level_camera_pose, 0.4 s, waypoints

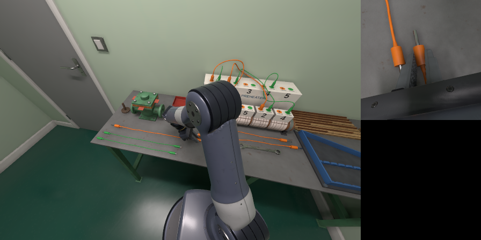R 95 587 381, 63 77 -13, -20 0 -98, 15. Base. Head 12 48. Camera 1453, 0 74 67, 100 0 0
R524647345563577487480500402015 B500500500 E500500

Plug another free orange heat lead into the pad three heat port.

R532615335539589476448500415000
